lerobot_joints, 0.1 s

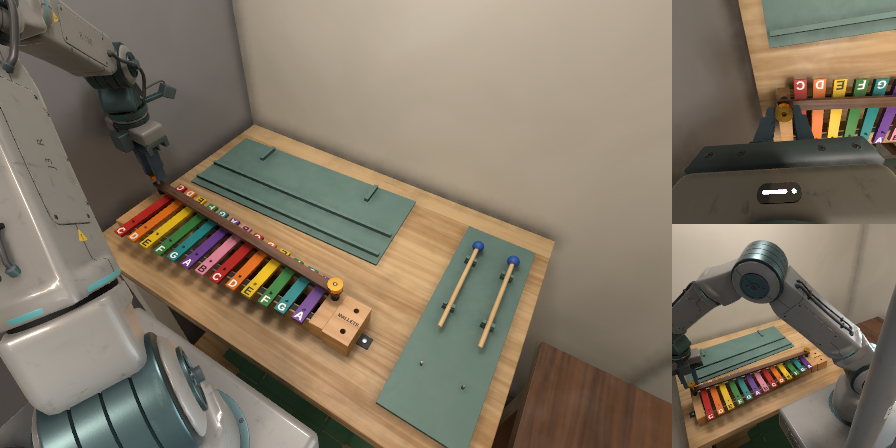R joints -65 39 -18 92 15 51 41, 395 440 922, -1 0 -100, 0 -100 0, 24. Torso joints 517. Camera 67 -213 1436, 58 36 -73, 53 -85 1
{"j1.pos": -65.5, "j2.pos": 39.3, "j3.pos": -18.5, "j4.pos": 92.4, "j5.pos": 15.2, "j6.pos": 51.1, "j7.pos": 41.4, "grip.pos": 22, "t1.pos": 517.3}

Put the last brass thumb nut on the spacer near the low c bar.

{"j1.pos": -65.4, "j2.pos": 39.6, "j3.pos": -18.4, "j4.pos": 92.7, "j5.pos": 15.2, "j6.pos": 50.6, "j7.pos": 41.3, "grip.pos": 17, "t1.pos": 517.3}
